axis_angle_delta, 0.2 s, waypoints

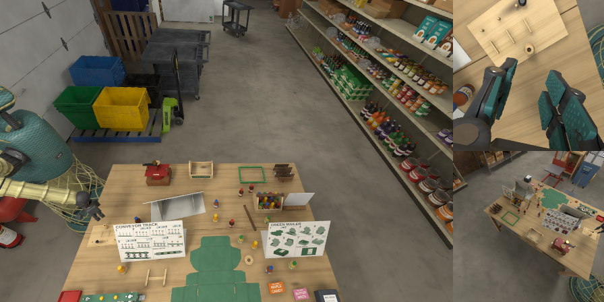R 703 -329 203, -1 0 -100, -87 50 1, 40. Base. Camera 1577 -710 1518, -9 66 -75, 98 19 6

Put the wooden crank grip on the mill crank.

position: -0.5 -1.5 -6.1; rotation: -0.01 0.00 1.00 1.5
base: 0.0 0.0 0.0
